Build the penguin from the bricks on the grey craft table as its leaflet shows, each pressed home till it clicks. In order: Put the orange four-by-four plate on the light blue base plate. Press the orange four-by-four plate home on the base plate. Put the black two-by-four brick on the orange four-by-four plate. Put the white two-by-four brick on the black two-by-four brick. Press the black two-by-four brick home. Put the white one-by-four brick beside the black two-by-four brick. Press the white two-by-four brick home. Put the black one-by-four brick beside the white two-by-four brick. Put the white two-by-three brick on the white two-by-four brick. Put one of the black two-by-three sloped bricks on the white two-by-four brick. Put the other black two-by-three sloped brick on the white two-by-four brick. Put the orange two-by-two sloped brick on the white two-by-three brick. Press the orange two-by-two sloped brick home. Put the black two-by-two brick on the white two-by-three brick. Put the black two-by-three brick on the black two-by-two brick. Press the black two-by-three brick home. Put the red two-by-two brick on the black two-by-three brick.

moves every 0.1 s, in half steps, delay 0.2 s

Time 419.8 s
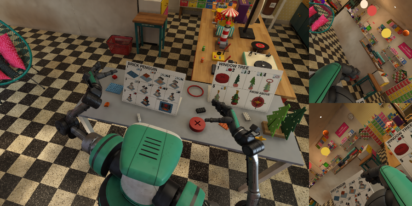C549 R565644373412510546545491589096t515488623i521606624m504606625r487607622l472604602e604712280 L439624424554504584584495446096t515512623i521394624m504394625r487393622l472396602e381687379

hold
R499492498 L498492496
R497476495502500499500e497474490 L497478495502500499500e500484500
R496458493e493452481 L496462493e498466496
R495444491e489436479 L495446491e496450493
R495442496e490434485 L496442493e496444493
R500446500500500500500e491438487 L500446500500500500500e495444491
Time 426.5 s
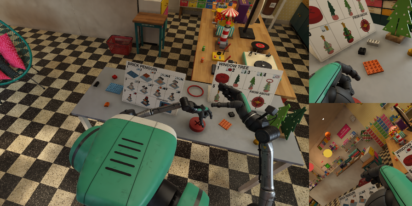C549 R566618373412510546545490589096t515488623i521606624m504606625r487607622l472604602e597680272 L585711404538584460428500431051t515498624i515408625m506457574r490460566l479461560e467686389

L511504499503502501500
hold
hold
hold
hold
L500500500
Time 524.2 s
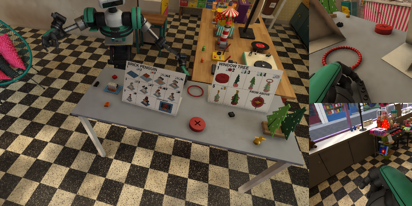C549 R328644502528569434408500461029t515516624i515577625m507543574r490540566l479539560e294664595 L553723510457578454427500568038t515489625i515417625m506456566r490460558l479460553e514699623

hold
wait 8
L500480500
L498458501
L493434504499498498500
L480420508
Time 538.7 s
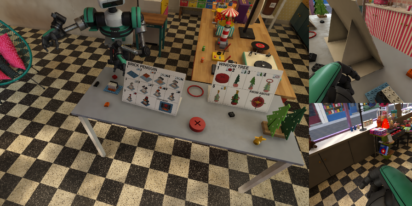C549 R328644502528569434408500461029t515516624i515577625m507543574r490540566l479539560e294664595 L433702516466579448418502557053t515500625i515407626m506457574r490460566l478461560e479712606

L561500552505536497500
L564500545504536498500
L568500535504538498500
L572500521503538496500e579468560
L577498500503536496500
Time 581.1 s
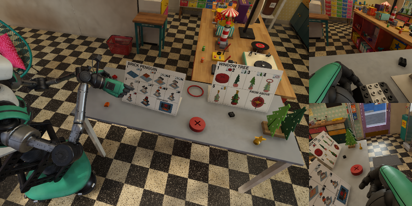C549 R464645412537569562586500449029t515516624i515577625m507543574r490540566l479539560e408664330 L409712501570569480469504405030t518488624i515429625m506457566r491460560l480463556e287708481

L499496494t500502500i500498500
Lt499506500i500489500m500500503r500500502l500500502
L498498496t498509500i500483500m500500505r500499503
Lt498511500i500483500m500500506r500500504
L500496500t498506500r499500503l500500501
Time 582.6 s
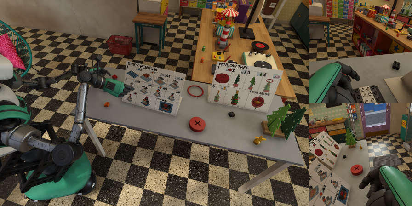C549 R464644413537569562586500449029t515516624i515577625m507543574r490540566l479539560e408664330 L407699490569570482472503404052t515499624i515408626m506457574r490460566l479461559e291707479

L481520390498488505500
L482540397498488505500e514516466
L484554414500490504500e503508485
L488558434499494503500e497510486
L492552455499496503500e493514481
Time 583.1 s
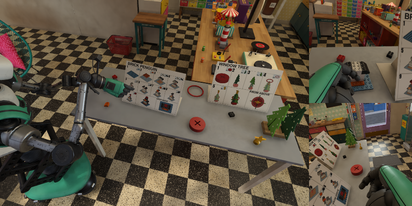C549 R464644412537569562586500449029t515516624i515577625m507543574r490540566l479539560e408664330 L402703463569572489482502402052t515499624i515408626m506457574r490460566l479461559e295712471

L495538469e494512485
L497518486
L498508496498500501500
L500500500
hold
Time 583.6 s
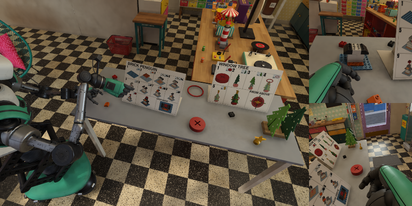C549 R464645412537569562586500449029t515516624i515577625m507543574r490540566l479539560e409664330 L401713454568573491485502401052t515499624i515408626m506457574r490460566l479461559e294714468

L502500499t500497500i500501500
L510510497t500495500i500503500
L521522496t500495500i500503500
L533532494500498500500t500495500i500503500
L539538493t500495500i500504500
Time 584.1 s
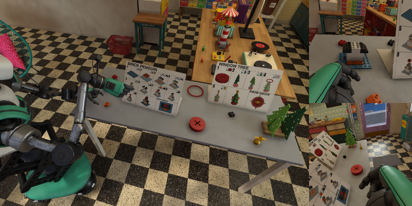C549 R464644413537569562586500449029t515516624i515577625m507543574r490540566l479539560e409664330 L403716453568573490485501401047t515495624i515410626m506457574r490460566l479461559e295714467

L535536493500498500500t500496500
L527530495t500496500i500504500
L521520496t500496500i500504500
L514512497t500496500i500504500
L505506497t500497500i500504500
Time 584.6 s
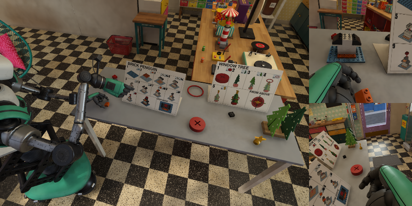C549 R464645413537569562586500449029t515516624i515577625m507543574r490540566l479539560e409664330 L411724452568573491486501401037t515488624i515416626m506457574r490460566l479461559e300714463

Lt500497500i500504500
Lt500497500i500505500
Lt500497500i500505500
Lt500496500i500505500
Lt500496500i500506500
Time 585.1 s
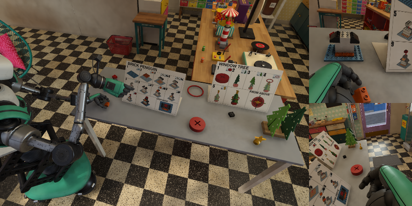C549 R464645413537569562586500449029t515516624i515577625m507543574r490540566l479539560e409664330 L412725452568573491486501401029t515484624i515423626m506457574r490460566l479461559e300714462

Lt500496500i500506500
Lt500496500i500506500
Lt500496500i500506500
Lt500496500i500507500
Lt500496500i500507500
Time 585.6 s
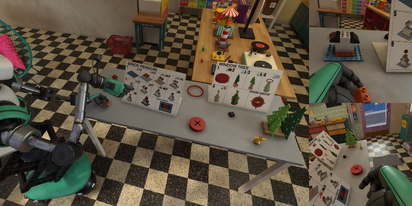C549 R464645413537569562586500449029t515516624i515577625m507543574r490540566l479539560e409664330 L412725452568573491486501401019t515478624i515431626m506457574r490460566l479461559e300714462

Lt500499500i500503499
Lt501487497i502514496m500500499r500500499l500500499
Lt502474492i504525490m500500497r500500497l500500497
Lt503465487i506532485l501500497
Lm500500497r500500497
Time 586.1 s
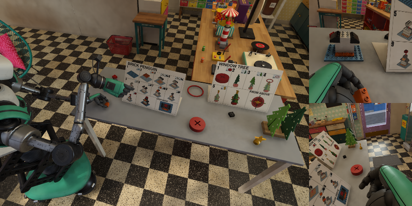C549 R464645413537569562586500449029t515516624i515577625m507543574r490540566l479539560e409664330 L412725452568573491486501401015t515476624i515435625m506457573r490460565l478461558e300714462

Lt503466487i506533485m500500497r500500497l501499498
Lm500500497l501499498
Lm500500497r500500498l502502500
hold
hold
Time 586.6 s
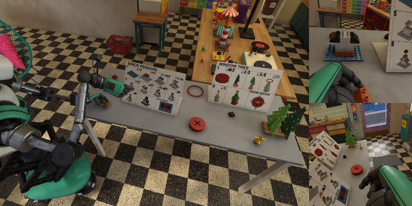C549 R464645413537569562586500449029t515516624i515577625m507543574r490540566l479539560e409664330 L412725452568573491486501401014t515475624i516435626m507457568r490460561l480462555e300714462

Lt504467487
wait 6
L498482505e505492509
L494464514500498500500
L484454538500494500500
L473456561500488500500
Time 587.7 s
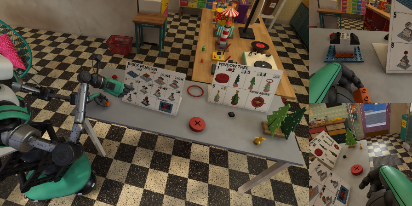C549 R464644413537569562586500449029t515516624i515577625m507543574r490540566l479539560e408664330 L411721453568573492487501401014t515475624i516435626m507457567r490460560l480463555e300713463

L465460579500484500500e481494533
L460466587500480500500e479492533
L460470591500476500500e478492532
L460472591498474501500e482492525
L460474591498472501500e483492524
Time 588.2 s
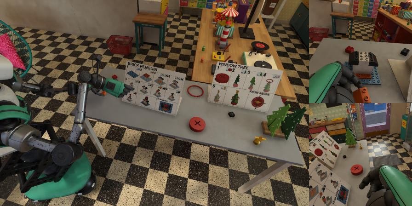C549 R464645413537569562586500449029t515516624i515577625m507543574r490540566l479539560e408664330 L402711473569573502502501400014t515475624i516435626m507457567r490460560l480463555e296711471

L458476592500472500500
L459476594500470500500
L459478594500468500500
L460476591500470500500e494486523
L460476591500470500500e495484525
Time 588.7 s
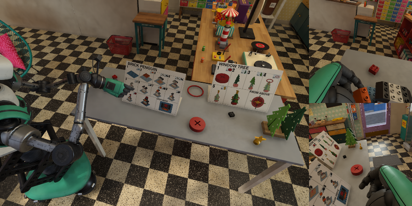C549 R464645413537569562586500449029t515516624i515577625m507543574r490540566l479539560e408664330 L392705498566573518527499404014t515475624i516435626m507457567r490460560l480463555e292710476

L461476593500470500500e497482524
L461476593499472498500e496482522
L460474591499474498500e494482523
L459478589498476501500e496482522
L462478583500480500500e495482521
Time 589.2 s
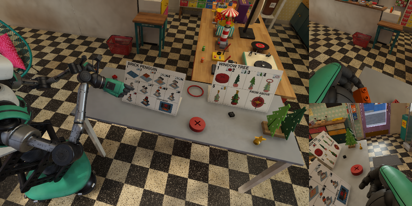C549 R464645413537569562586500449029t515516624i515577625m507543574r490540566l479539560e408664330 L381699523560572534551498414014t515475624i516435626m507457567r490460560l480463555e290705483

L468480573500486500500e494482519
L477486555500490500500e494486514
L484490538500494500500
L490494519
hold
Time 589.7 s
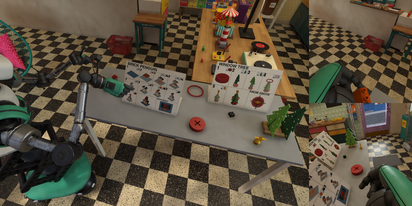C549 R464645413537569562586500449029t515516624i515577625m507543574r490540566l479539560e408664330 L373694540556573540561497421014t515475624i516435626m507457567r490460560l480463555e289701487

hold
hold
B500498501
B501494504
B502488507
B503481511
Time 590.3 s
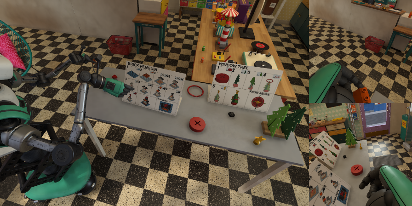C549 R464644413537569562586500449029t515516624i515577625m507543574r490540566l479539560e409664329 L372694541556573541561497421014t515475624i516435626m507457567r490460560l480463555e289701487

B504474514
B505467518
B507462522
B508456525
B509451528
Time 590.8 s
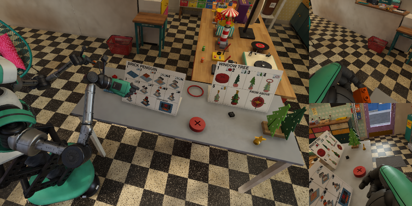C549 R473644413533569564589500454029t515516624i515577625m507543574r490540566l479539560e423664327 L375694535553572544566497425014t515475624i516435626m507457567r490460560l480463555e294701477

B509445531
B510441533
B511437535
B513435538
B513432540
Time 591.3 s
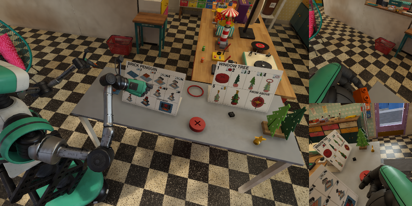C549 R492644415526569567593500464029t515516624i515577625m507543574r490540566l479539560e452664324 L380694525548572550574498432014t515475624i516435626m507457567r490460560l480463555e306701458

B513429540
B513427541
B514427541
B514427542
L499502503500498500500 B514427541
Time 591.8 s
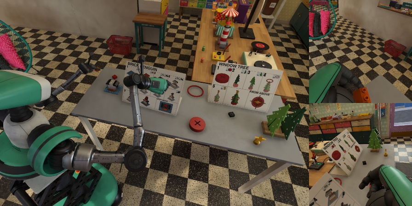C549 R515644421515569571598500479029t515516624i515577625m507543574r490540566l479539560e488664325 L388694513540572556583498444014t515475624i516435626m507457567r490460560l480463555e325701436

B513428541
B513430540
L500498500 B513433539
B512435536
B511439534
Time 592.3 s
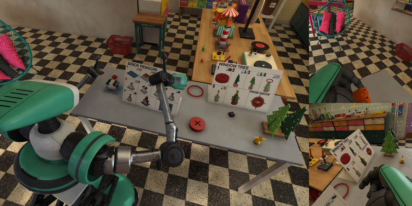C549 R536644430505569572600500493029t515516624i515577625m507543574r490540566l479539560e525664331 L397694503531572562591498458014t515475624i516435626m507457567r490460560l480463555e347701418

B510443533
B509448530
B508452527
B507458524
B506464521
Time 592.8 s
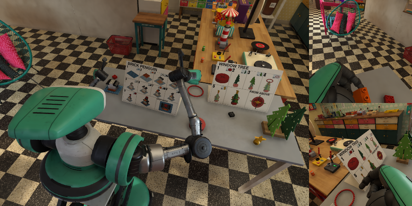C549 R552645439496569572600500505029t515516624i515577625m507543574r490540566l479539560e552664340 L406694496523572565595498468014t515475624i516435626m507457567r490460560l480463555e365701405

B505470517
B504476513
B503483509
B502490506
hold
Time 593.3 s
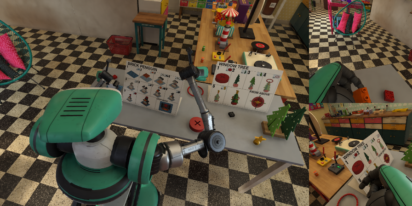C549 R560645445492569572599500511029t515516624i515577625m507543574r490540566l479539560e565664346 L411694493520572566596498474014t515475624i516435626m507457567r490460560l480463555e375701400

hold
hold
hold
hold
L504502487
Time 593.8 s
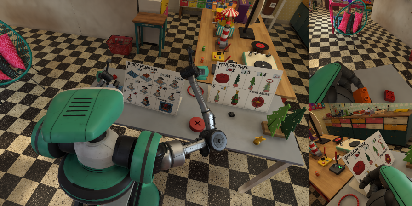C549 R560645446492569572599500511029t515516624i515577625m507543574r490540566l479539560e566664346 L410694493519572566597498474014t515475624i516435626m507457567r490460560l480463555e376701400

L505508475500502500500
L507524469500504500500
L504538473
L502540483
L502530495
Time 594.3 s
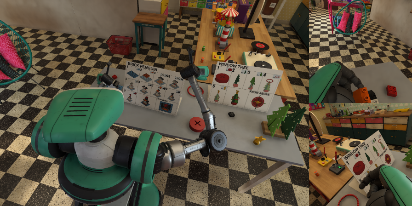C549 R560644446492569572599500511029t515516624i515577625m507543574r490540566l479539560e566664346 L411699488521572566596498473014t515475624i516435626m507457567r490460560l480463555e374705396

L502516499
hold
hold
hold
L505502509500498500500
L511506517500496500500
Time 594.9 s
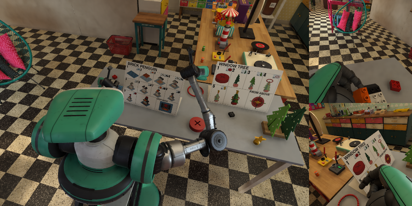C549 R560645446492569572599500511029t515516624i515577625m507543574r490540566l479539560e566664346 L412703487520572566596498473014t515475624i516435626m507457567r490460560l480463555e373706394

L512508519500496500500
L507506514500496500500
L504504507
L501500502
hold
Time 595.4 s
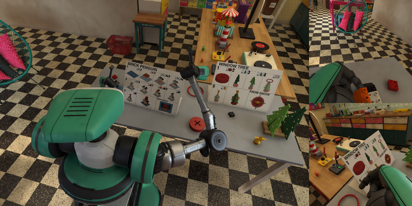C549 R560645446492569572599500511029t515516624i515577625m507543574r490540566l479539560e566664346 L414705491518573566597498475014t515475624i516435626m507457567r490460560l480463555e377706396

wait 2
L500500500499498498500
hold
L500502500
L500504500
L500506500
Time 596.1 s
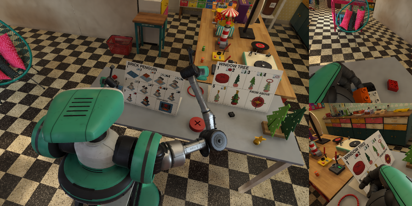C549 R560645446492569572599500511029t515516624i515577625m507543574r490540566l479539560e566664346 L414705491518573566597497476014t515475624i516435626m507457567r490460560l480463555e378706396

L500508500
L500510500
L500512500e493500499
L500516500
L500516500
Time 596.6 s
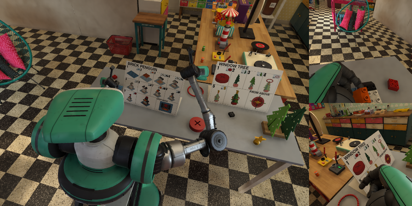C549 R560644445492569572599500511029t515516624i515577625m507543574r490540566l479539560e566664346 L414706491518572566597497476014t515475624i517435626m507457567r490460560l480463555e377706395

L500520500
hold
Ll499501500
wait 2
L499524503
L501528502i502525490
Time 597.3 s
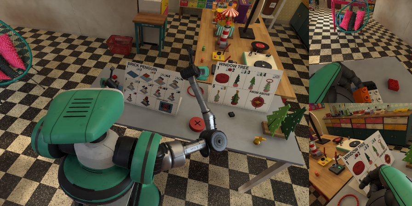C549 R560644445492569572599500511029t515516624i515577625m507543574r490540566l479539560e566664346 L414707491518571567597497476014t516475624i517435626m507457567r490460560l479463555e377706395

L501530502
hold
hold
hold
L500522500497500499500t503475492i503520494
L500514500499500498500t501491498i501507498
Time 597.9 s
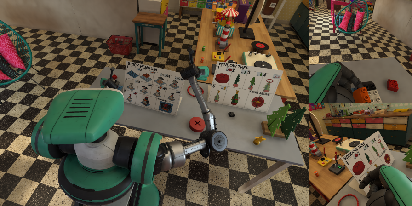C549 R560644445492569572599500511029t515516624i515577625m507543574r490540566l479539560e566664346 L414707491518571569597498476014t515474624i516435625m507457567r490460560l479464555e376706395

L500508500t500501500i500499500
L501502502t499501500i499499500
L503500501t499502500i499498500
Lt499502500i499498500
Lt500505500i500495500m500500501r500500501l500500501
